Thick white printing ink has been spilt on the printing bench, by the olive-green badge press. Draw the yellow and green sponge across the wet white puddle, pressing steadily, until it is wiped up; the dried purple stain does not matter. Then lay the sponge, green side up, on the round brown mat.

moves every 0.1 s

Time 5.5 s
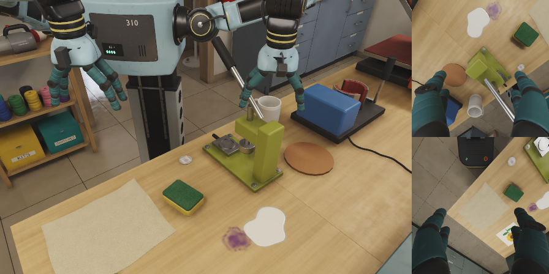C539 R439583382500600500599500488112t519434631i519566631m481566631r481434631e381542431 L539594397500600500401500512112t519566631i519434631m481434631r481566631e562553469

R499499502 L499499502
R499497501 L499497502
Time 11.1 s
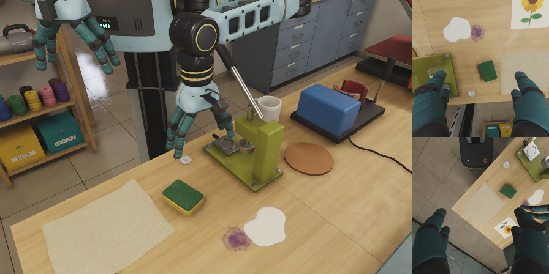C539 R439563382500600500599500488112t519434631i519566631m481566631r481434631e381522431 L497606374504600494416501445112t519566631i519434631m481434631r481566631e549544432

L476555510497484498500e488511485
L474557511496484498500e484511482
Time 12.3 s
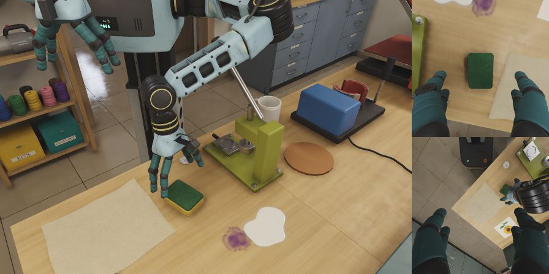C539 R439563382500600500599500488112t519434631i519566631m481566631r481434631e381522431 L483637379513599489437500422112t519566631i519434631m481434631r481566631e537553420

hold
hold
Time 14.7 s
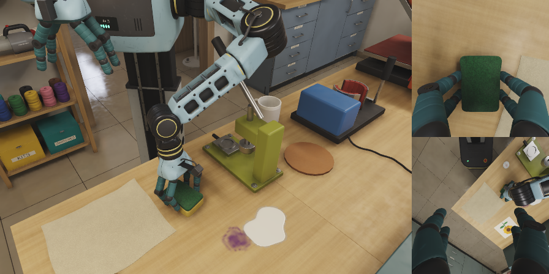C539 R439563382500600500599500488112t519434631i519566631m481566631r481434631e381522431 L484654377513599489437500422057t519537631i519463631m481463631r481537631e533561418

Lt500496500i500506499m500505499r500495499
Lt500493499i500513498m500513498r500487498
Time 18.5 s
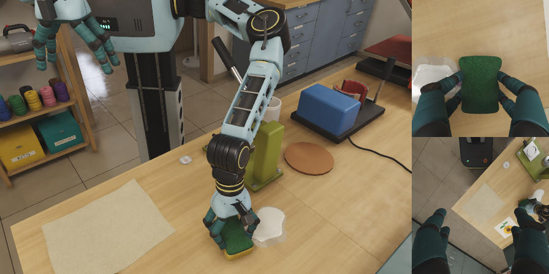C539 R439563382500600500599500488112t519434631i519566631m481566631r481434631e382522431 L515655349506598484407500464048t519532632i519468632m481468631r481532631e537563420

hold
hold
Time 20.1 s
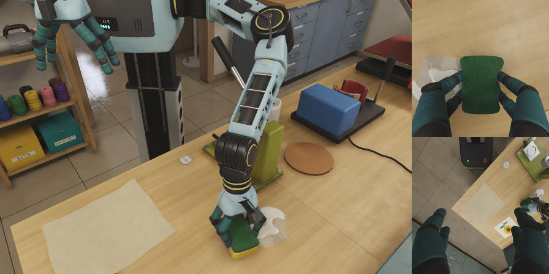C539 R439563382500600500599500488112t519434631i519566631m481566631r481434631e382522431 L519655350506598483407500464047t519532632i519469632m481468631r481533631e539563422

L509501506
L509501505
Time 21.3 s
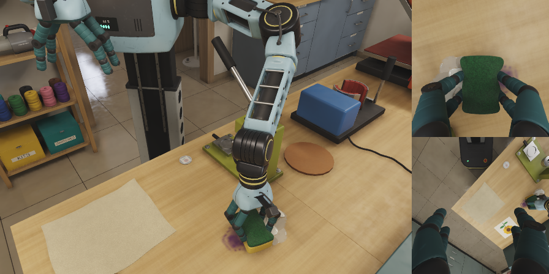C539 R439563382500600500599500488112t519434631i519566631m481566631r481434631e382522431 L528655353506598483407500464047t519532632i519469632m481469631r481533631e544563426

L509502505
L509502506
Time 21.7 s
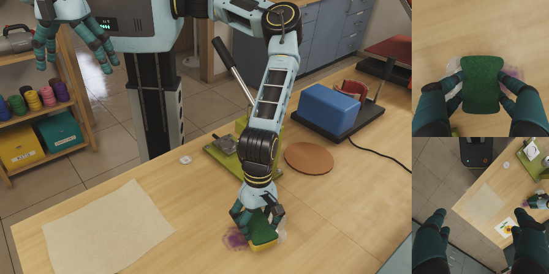C539 R439563382500600500599500488112t519434631i519566631m481566631r481434631e382522431 L531655355506598483407500464047t519532632i519469632m481469631r481533631e546563428

L509501506
L508501506
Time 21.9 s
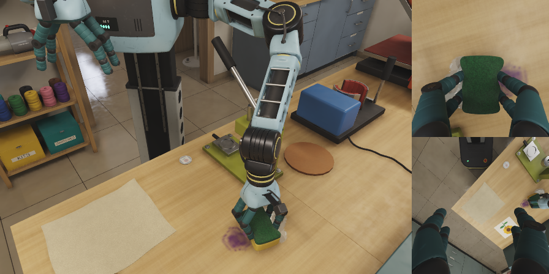C539 R439563382500600500599500488112t519434631i519566631m481566631r481434631e382522431 L532655355506598483407500464047t519532632i519469632m481469631r481533631e547562429

L508501506
L509501506
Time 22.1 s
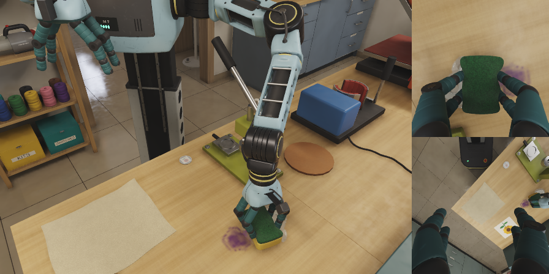C539 R439563382500600500599500488112t519434631i519566631m481566631r481434631e382522431 L534655356506598483407500464047t519532632i519469632m481469631r481533631e547562429

L509502506
L509502506
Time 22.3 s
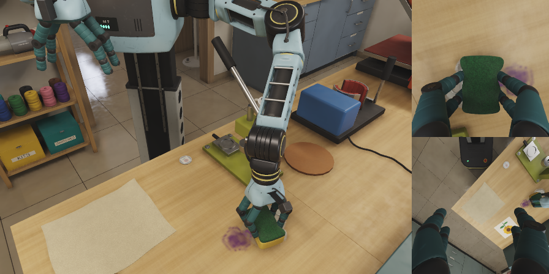C539 R439563382500600500599500488112t519434631i519566631m481566631r481434631e382522431 L535655356506598483407500464047t519532632i519469632m481469631r481533631e548562430

L509501506
L509501506
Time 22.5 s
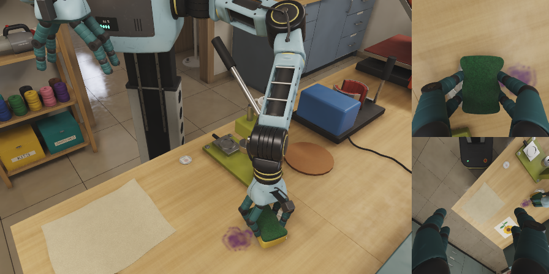C539 R439563382500600500599500488112t519434631i519566631m481566631r481434631e382522431 L536655357506598483407500464047t519532632i519469632m481469631r481533631e549562431

L509501505
L509501505
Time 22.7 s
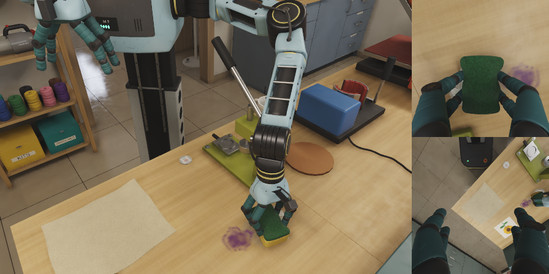C539 R439563382500600500599500488112t519434631i519566631m481566631r481434631e382522431 L538655357506598483407500464047t519532632i519469632m481469631r481533631e549562432

L509501505
L508502506
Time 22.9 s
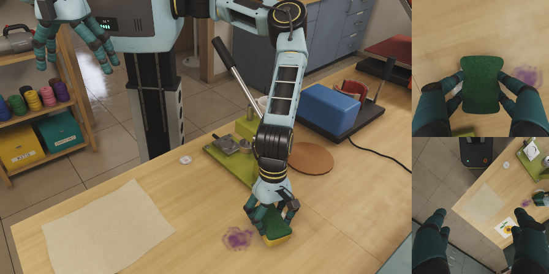C539 R439563382500600500599500488112t519434631i519566631m481566631r481434631e382522431 L540655358506598483407500464047t519532632i519469632m481469631r481533631e550562432

L508502506
L509501506
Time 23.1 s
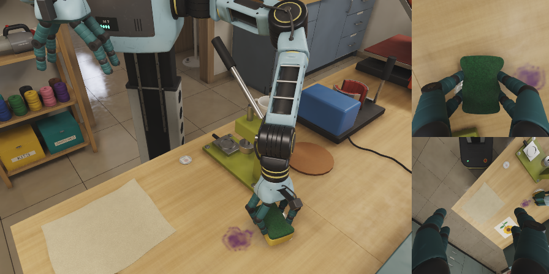C539 R439563382500600500599500488112t519434631i519566631m481566631r481434631e382522431 L541655358506598483407500464047t519532632i519469632m481469631r481533631e550562433

L509501506
L509501506
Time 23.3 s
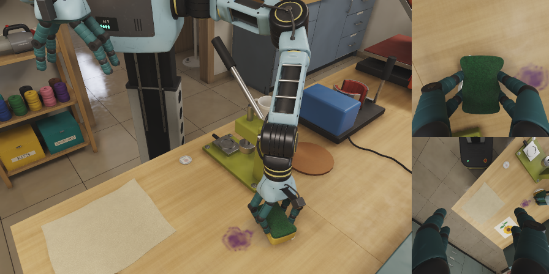C539 R439563382500600500599500488112t519434631i519566631m481566631r481434631e382522431 L542655359506598483407500464047t519532632i519469632m481469631r481533631e551562434

L509502506
L509502506
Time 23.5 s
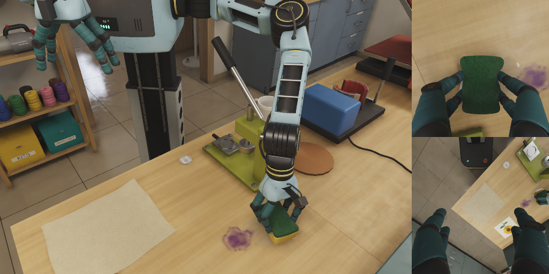C539 R439563382500600500599500488112t519434631i519566631m481566631r481434631e382522431 L544655360506598483407500464047t519532632i519469632m481469631r481533631e552562434

L509501506
L509501505
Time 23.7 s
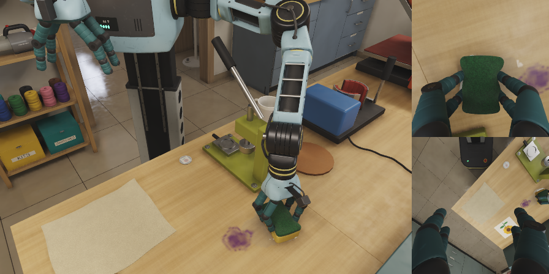C539 R439563382500600500599500488112t519434631i519566631m481566631r481434631e382522431 L545655360506598483407500464047t519532632i519469632m481469631r481533631e552562435

L509501505
L509501505
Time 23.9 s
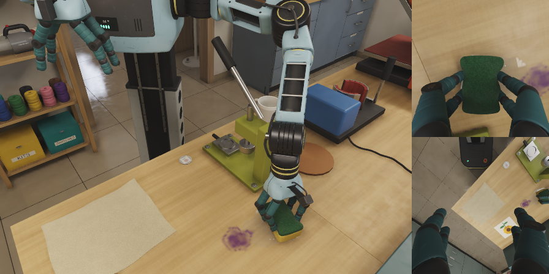C539 R439563382500600500599500488112t519434631i519566631m481566631r481434631e382522431 L547655361506598483407500464047t519532632i519469632m481469631r481533631e553562436

L509501506
L509501506e500498499
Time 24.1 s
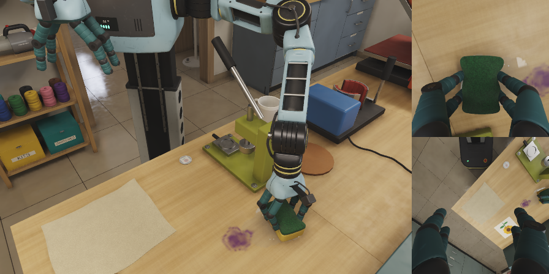C539 R439563382500600500599500488112t519434631i519566631m481566631r481434631e382522431 L548655361506598483407500464047t519532632i519469632m481469631r481533631e553562436

L508501506
L508501506
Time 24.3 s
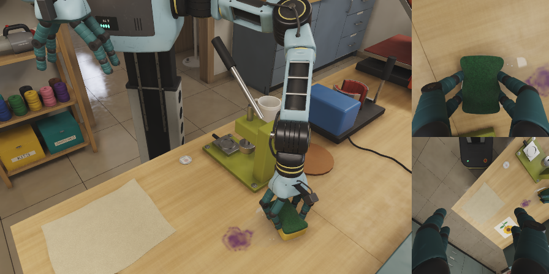C539 R439563382500600500599500488112t519434631i519566631m481566631r481434631e381522431 L550655362506598483407500464047t519532632i519469632m481469631r481533631e553561437

L508502505
L509500505
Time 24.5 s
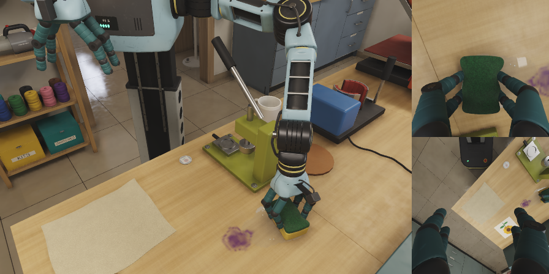C539 R439563382500600500599500488112t519434631i519566631m481566631r481434631e381522431 L551655362506598483407500464047t519532632i519469632m481469631r481533631e554561437

L509493506
L510485507
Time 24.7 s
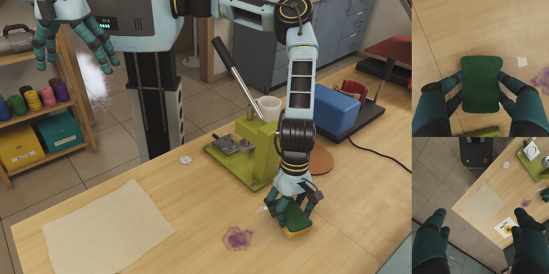C539 R439563382500600500599500488112t519434631i519566631m481566631r481434631e381522431 L552654363506598484407500464047t519532632i519469632m481468631r481533631e554561438

L515480510
L522480514
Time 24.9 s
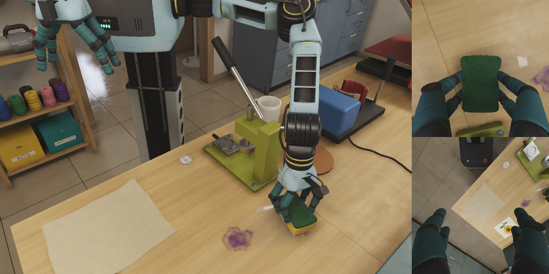C539 R440563382500600500599500488112t519434631i519566631m481566631r481434631e381522431 L555652364506598484407500464048t519532632i519468632m481468631r481533631e556560441

L529485518
L534490519
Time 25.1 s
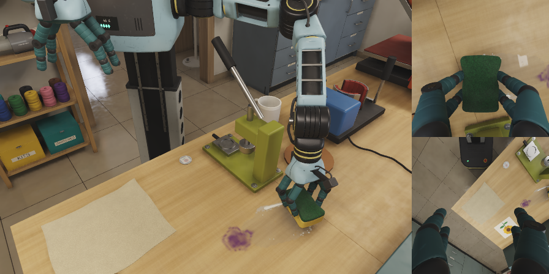C539 R439563382500600500599500488112t519434631i519566631m481566631r481434631e381522431 L559649367506598484407500464048t519532632i519468632m481468631r481533631e558559444

L533496519
L529499516
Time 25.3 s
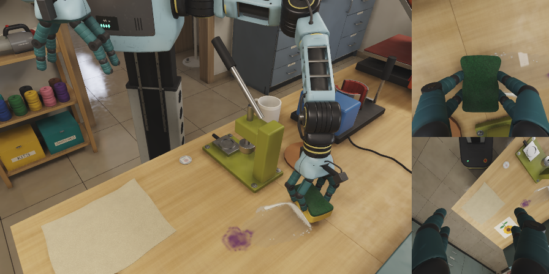C539 R439563382500600500599500487112t519434631i519566631m481566631r481434631e381522431 L566648370506598484407500464048t519532632i519468632m481468631r481533631e560559448

L519500511
hold
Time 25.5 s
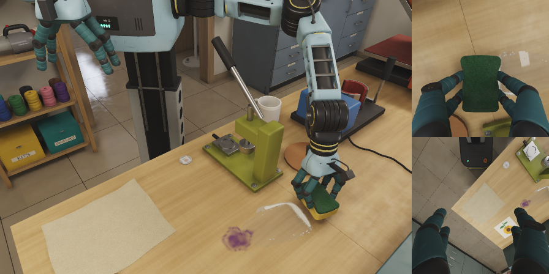C539 R439563382500600500599500488112t519434631i519566631m481566631r481434631e381522431 L570648372506598484407500464048t519532632i519468632m481468631r481533631e561559449

hold
hold
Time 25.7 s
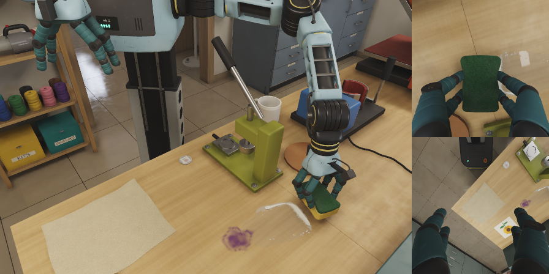C539 R439563382500600500599500488112t519434631i519566631m481566631r481434631e381522431 L570648372506598484407500464048t519532632i519468632m481468631r481533631e561559450

hold
hold
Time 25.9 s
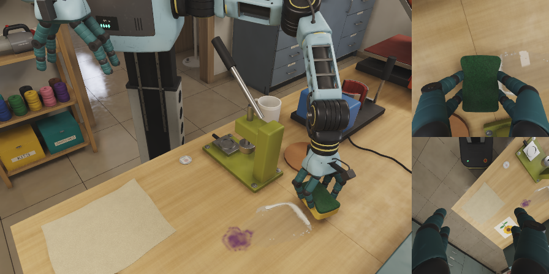C539 R439563382500600500599500488112t519434631i519566631m481566631r481434631e381522431 L570648372506598484407500464048t519532632i519468632m481468631r481533631e561559450

hold
hold
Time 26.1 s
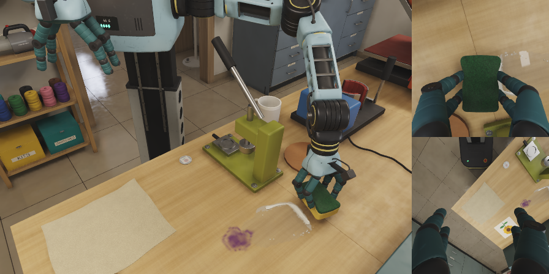C539 R439563382500600500599500488112t519434631i519566631m481566631r481434631e381522431 L570648372506598484407500464048t519532632i519468632m481468631r481533631e561559450

hold
L499507502
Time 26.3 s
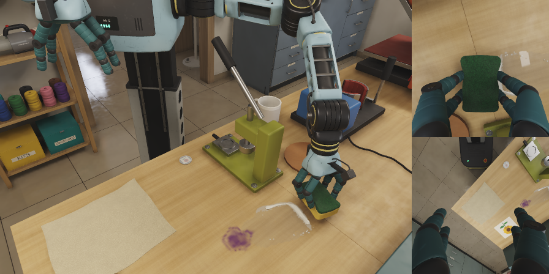C539 R439563382500600500599500488112t519434631i519566631m481566631r481434631e381522431 L570648372506598484407500464048t519532632i519468632m481468631r481533631e561559450

L499515502
L499520502
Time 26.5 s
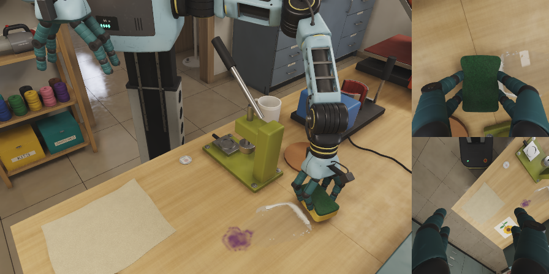C539 R439563382500600500599500488112t519434631i519566631m481566631r481434631e381522431 L570651372506599484407500464048t519532632i519468632m481468631r481533631e560560449

L499519501
L496512501
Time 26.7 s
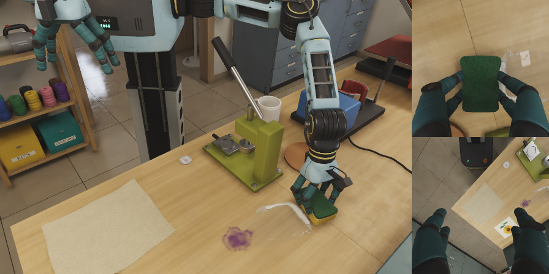C539 R439563382500600500599500488112t519434631i519566631m481566631r481434631e381522431 L570654372506599484407500464048t519532632i519468632m481468631r481533631e560561447

L493505500
L490502500
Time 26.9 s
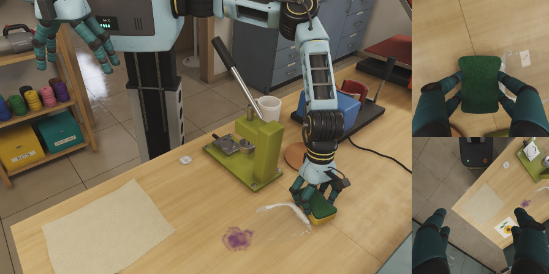C539 R439563382500600500599500488112t519434631i519566631m481566631r481434631e381522431 L569655372507598484407500464048t519532632i519468632m481467631r481532631e559561447

L489502500
L488501500
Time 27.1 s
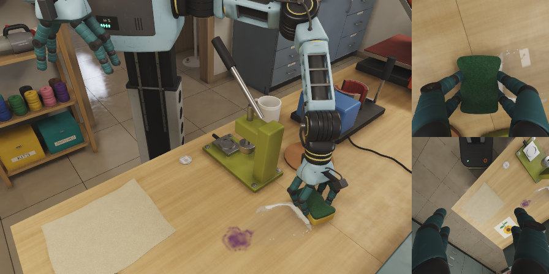C539 R439563382500600500599500488112t519434631i519566631m481566631r481434631e381522431 L568655372507598484407500464048t519531632i519467632m481467631r481531631e559561446

L487501500
L487501500
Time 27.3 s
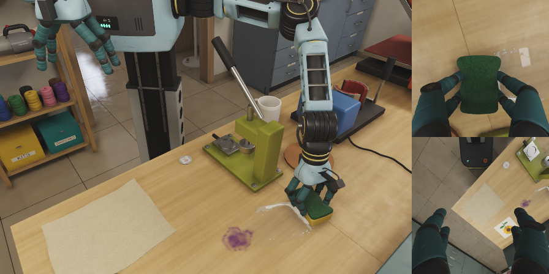C539 R439563382500600500599500488112t519434631i519566631m481566631r481434631e381522431 L567655372507598484407500464048t519531632i519467632m481466631r481531631e559561446

L487501499
L488500499
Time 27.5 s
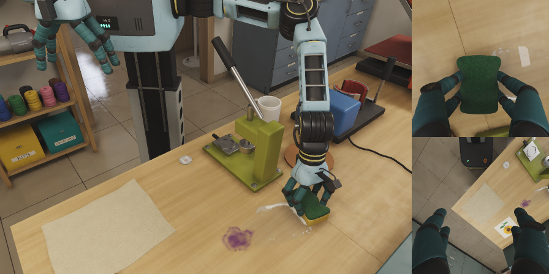C539 R439563382500600500599500488112t519434631i519566631m481566631r481434631e381522431 L564655371507598484407501464048t519531632i519467632m481466631r481531631e559561446

L488500499
L487500499
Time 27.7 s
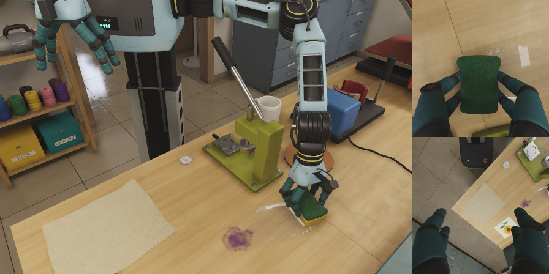C539 R439563382500600500599500488112t519434631i519566631m481566631r481434631e381522431 L563655371507598484407501464048t519531632i519467632m481466631r481531631e559561446

L487501500
L487500500
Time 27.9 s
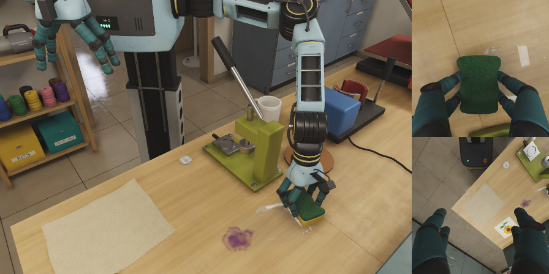C539 R439563382500600500599500488112t519434631i519566631m481566631r481434631e381522431 L561655371507598484407500464048t519531632i519467632m481466631r481531631e559561445

L487500500
L487500499
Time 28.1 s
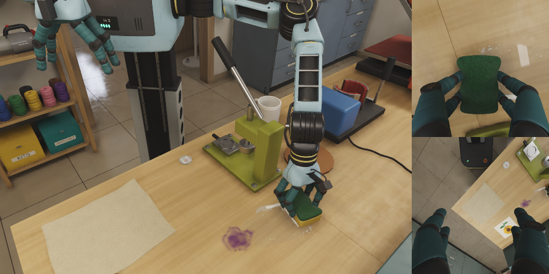C539 R439563382500600500599500488112t519434631i519566631m481566631r481434631e381522431 L559655371507598484407500464048t519531632i519467632m481466631r481531631e559561445

L488501499
L488501499
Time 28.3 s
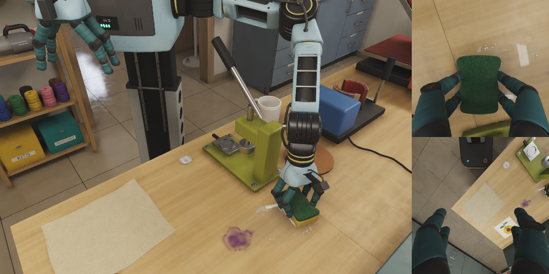C539 R439563382500600500599500488112t519434631i519566631m481566631r481434631e381522431 L557655370507598484407500464048t519531632i519467632m481466631r481531631e558561445

L488500500
L487500499r500497500
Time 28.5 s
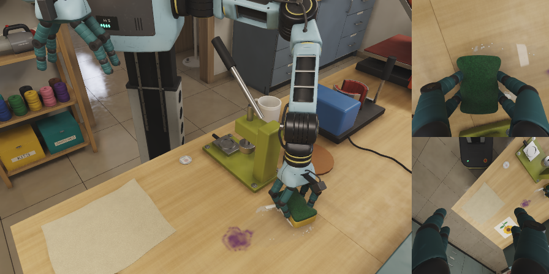C539 R439563382500600500599500488112t519434631i519566631m481566631r481434631e381522431 L556655370507598484407500464048t519531632i519467632m481466631r481531631e558561444

L487500499
L487501498
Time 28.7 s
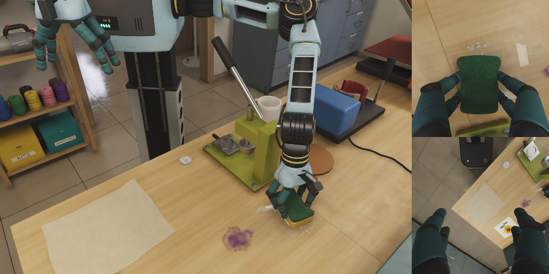C539 R439563382500600500599500488112t519434631i519566631m481566631r481434631e381522431 L554655370507598484407500464048t519531632i519467632m481466631r481531631e558561444

L487501498
L487501498
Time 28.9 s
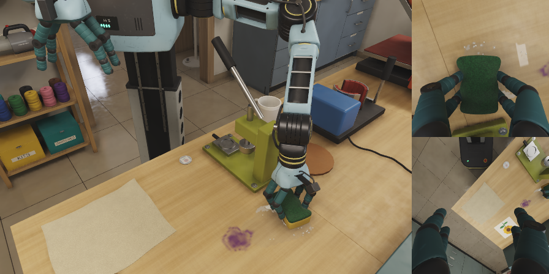C539 R439563382500600500599500488112t519434631i519566631m481566631r481434631e381522431 L553655369507598484407500464048t519531632i519467632m481466631r481531631e558561443

L487500497e496498493
L486500497e495499490
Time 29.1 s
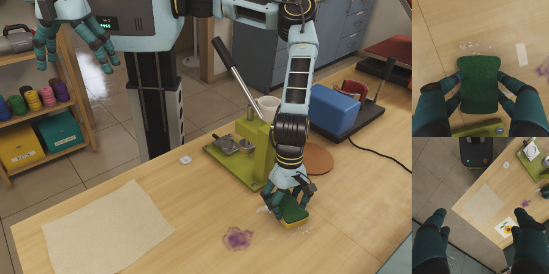C539 R439563382500600500599500488112t519434631i519566631m481566631r481434631e381522431 L550655369507598484407500464048t519531632i519467632m481466631r481531631e557561443

L486500497
L486501497
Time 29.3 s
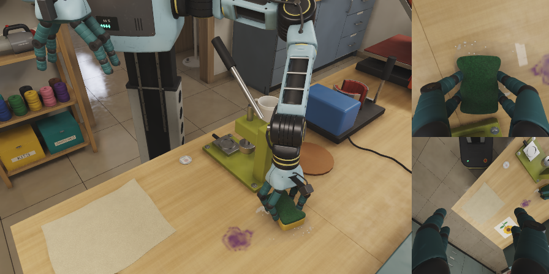C539 R439563382500600500599500488112t519434631i519566631m481566631r481434631e381522431 L549655368507598484407500464048t519531632i519467632m481466631r481531631e557560441

L487501497
L487500496
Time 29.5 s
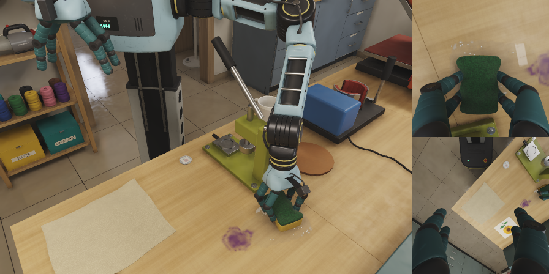C539 R439563382500600500599500488112t519434631i519566631m481566631r481434631e381522431 L547655367507598484407500464048t519531632i519467632m481466631r481531631e556560440

L486500496
L486500496
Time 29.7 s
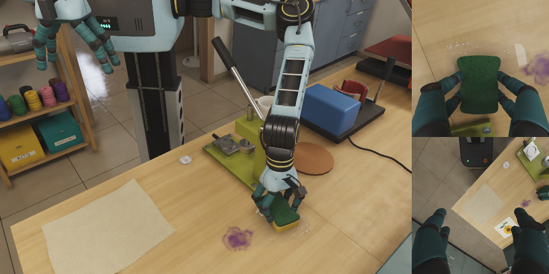C539 R439563382500600500599500488112t519434631i519566631m481566631r481434631e381522431 L544655366507598484407500464048t519531632i519467632m481466631r481532631e555560439

L486501496
L485501496
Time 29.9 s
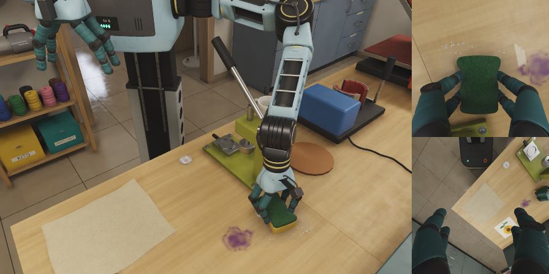C539 R439563382500600500599500488112t519434631i519566631m481566631r481434631e381522431 L542655366507598484407500464048t519531632i519467632m481466631r481531631e555561438

L485501496
L484500495
